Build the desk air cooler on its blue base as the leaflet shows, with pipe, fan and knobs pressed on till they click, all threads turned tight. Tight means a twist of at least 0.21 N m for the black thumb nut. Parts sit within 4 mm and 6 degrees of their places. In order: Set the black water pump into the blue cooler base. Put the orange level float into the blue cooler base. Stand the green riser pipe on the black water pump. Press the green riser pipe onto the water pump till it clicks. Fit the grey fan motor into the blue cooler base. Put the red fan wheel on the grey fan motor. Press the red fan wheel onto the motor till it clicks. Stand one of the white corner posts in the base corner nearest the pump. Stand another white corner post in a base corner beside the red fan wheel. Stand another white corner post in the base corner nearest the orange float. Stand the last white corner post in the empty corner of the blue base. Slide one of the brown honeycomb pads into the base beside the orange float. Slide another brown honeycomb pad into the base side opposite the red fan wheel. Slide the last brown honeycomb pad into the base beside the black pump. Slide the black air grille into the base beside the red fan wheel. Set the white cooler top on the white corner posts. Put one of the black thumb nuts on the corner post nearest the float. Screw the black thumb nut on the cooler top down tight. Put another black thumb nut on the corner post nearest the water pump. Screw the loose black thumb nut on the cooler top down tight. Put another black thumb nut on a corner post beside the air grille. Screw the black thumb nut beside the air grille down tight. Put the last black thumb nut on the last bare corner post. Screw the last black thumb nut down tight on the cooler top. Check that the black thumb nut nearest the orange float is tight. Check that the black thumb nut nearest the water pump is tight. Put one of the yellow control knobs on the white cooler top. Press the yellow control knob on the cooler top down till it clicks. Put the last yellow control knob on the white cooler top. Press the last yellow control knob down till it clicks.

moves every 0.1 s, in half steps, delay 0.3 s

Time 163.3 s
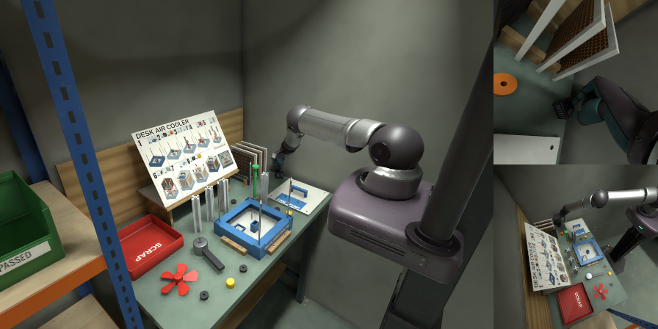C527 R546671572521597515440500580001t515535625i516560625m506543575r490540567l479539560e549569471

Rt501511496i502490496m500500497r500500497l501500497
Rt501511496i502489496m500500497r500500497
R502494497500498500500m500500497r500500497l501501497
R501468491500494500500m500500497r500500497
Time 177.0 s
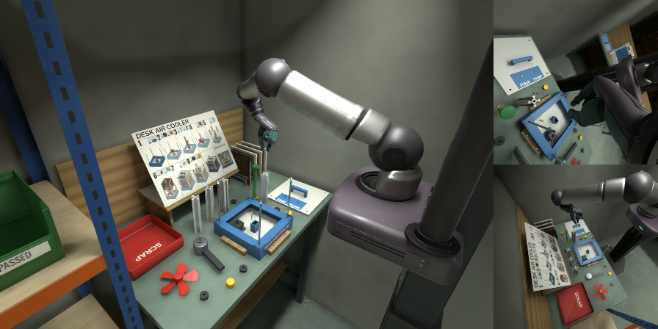C527 R521606498483595475594508467007t515530624i516561628m506544571r490541563l479540557e521529435

R515544589486594515500e646554633
R514560591488600519500
R513578593488604519500t500501500i500499499
R512590587492606521500
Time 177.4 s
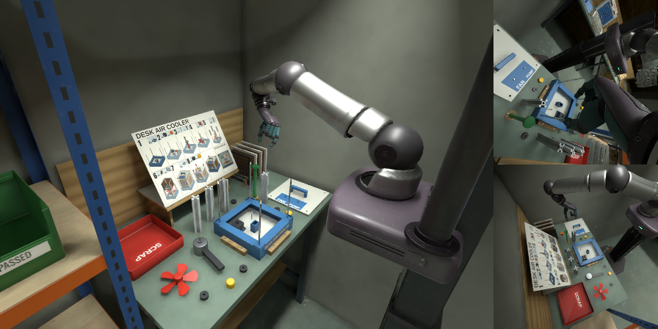C527 R522606511470593478569506428032t515515624i515579626m506544574r490540566l479539559e538533458

R511600582494608522500i500499500
R509606574497608524500
R507610565500608523500
R506614555502608523500
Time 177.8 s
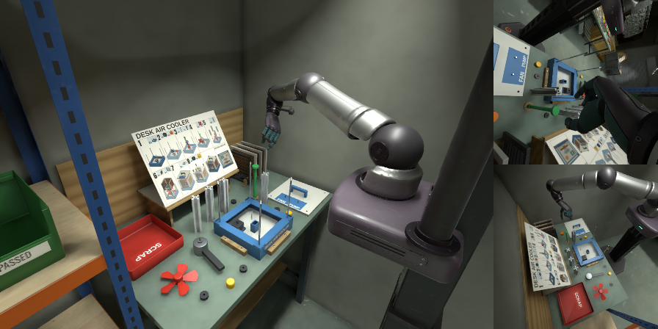C527 R523616526454588493524505403031t515515624i515578625m506544574r490540566l479539559e556544473

R504616547506608520500
R504618540509608520500e526482504
R502618532513606517500
R502620523514606516500
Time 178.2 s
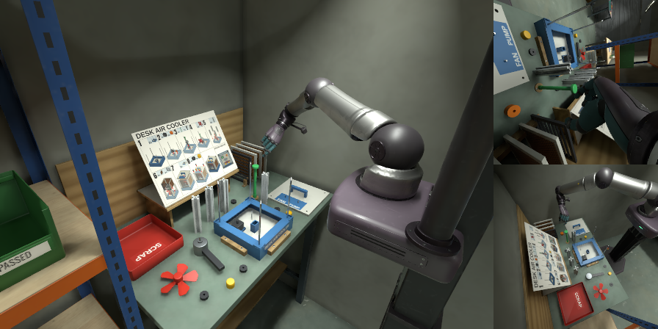C527 R524632538447582519469503405030t515515624i515578626m506544574r490540566l479539559e564547477

R502622515515606514500
R503622507514596508500
R506614499510578504500
R506590494506552499500
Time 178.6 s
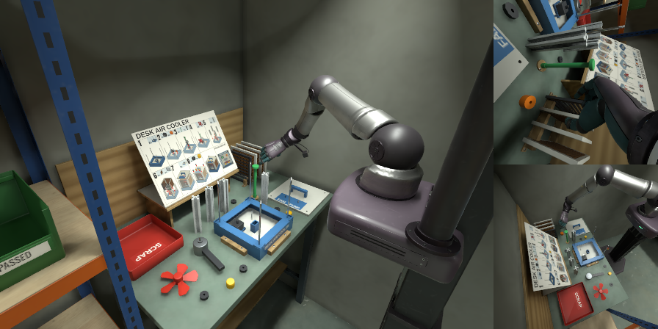C527 R524649545457575550424501435030t515515624i515578626m506544574r490540566l479539559e568546478

R504560490504530498500
R502530492
hold
hold
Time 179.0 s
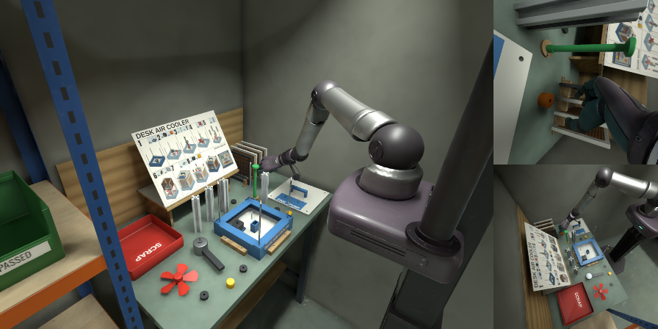C527 R525666548481570569404499474030t515515624i515578626m506544574r490540566l479539559e570551479

hold
hold
R504520486
R507540476
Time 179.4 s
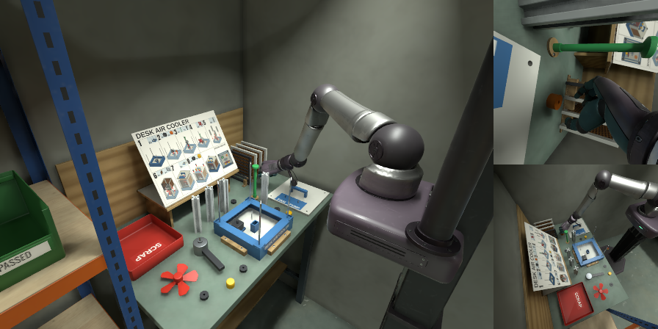C527 R526670548485569571402500479030t515515624i515578626m506544574r490540566l479539559e570553480

R507556476499500502500
R505556484
R502542492
hold
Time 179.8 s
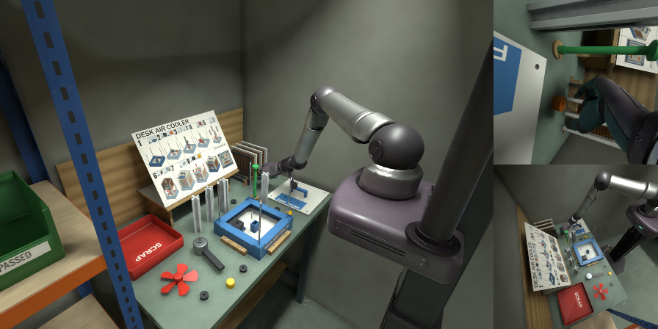C527 R526673546486570570402500480030t515515624i515578626m506544574r490540566l479539559e570555480

hold
hold
hold
hold
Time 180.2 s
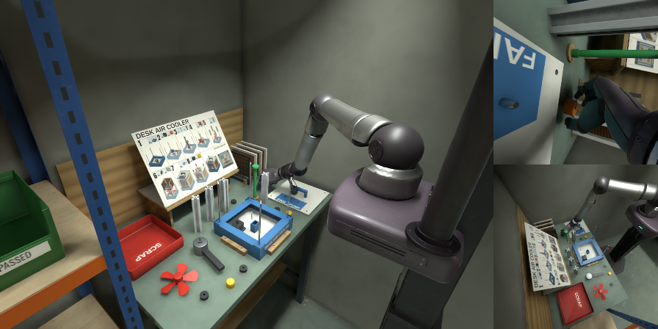C527 R526680545485570570402500480030t515515624i515578626m506544574r490540566l479539559e570561480

hold
hold
R500498496
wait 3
Rt500505500i500495500
hold
Ri500495500
Rt500504500i500495500
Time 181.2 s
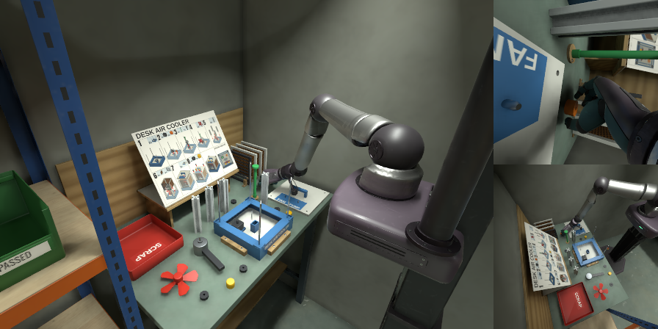C527 R526680544485570570402500480030t515516624i515577626m506544574r490540566l479539559e570562480

Ri500495500
Rt500504500i500494500
Rt500504500i500494500
Rt501500500i500498500
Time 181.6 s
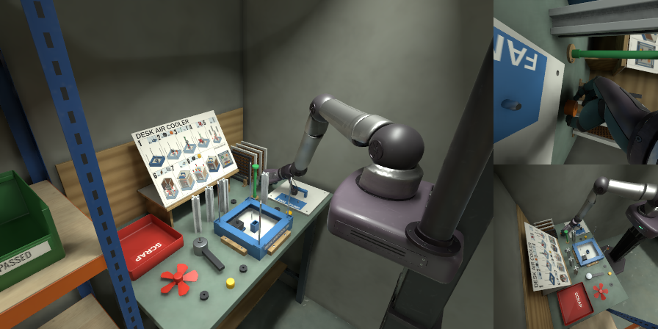C527 R526680544485570570402500480021t515521624i515571626m506544574r490540566l479539559e570562480

Rt500504499i500495498
Rt501509498i501491497m500500497r500500497l500500498
R499492497t501512498i502489497
R499466497m500500497r500500497l501500497
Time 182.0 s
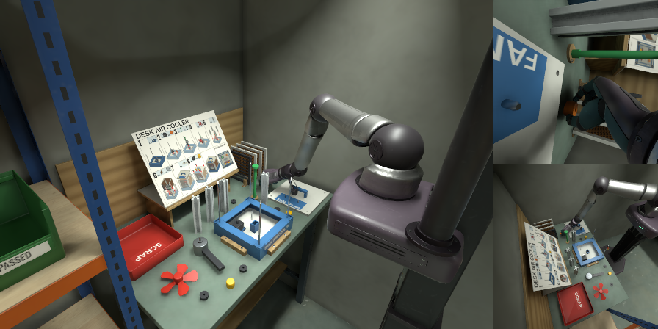C527 R526680544485570570402500480019t515522624i515568626m506544574r490540566l479539559e570561480

R501430494t500512498m500500497r500500497
R507390481t500510498i500491498m500500497r500500497l501500498e511390490
R515362465t500506499i500494499m500500497r500500497l500500498
R522352438t501503499i500497499m500500497r500500497l500500498
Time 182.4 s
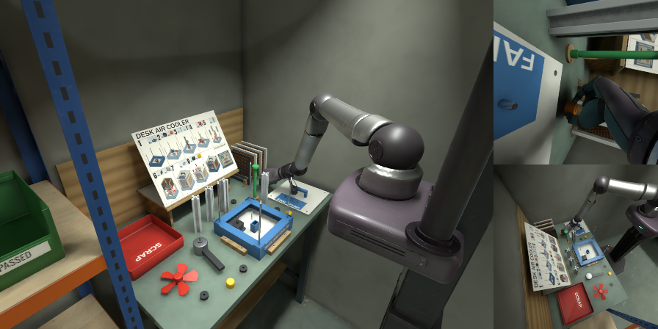C527 R526678544485570570402500480013t516526624i516564625m506544571r490540563l479539557e570561480

R527354414500502500500t501504499i501496499m500500497r500501498l500501498
R531368390t501506499i501494499
R529382372500504500500t500507499i501493499m500501498r499501499l500501499
R521402356t500508498i501492498m500501498r499501499l500501499
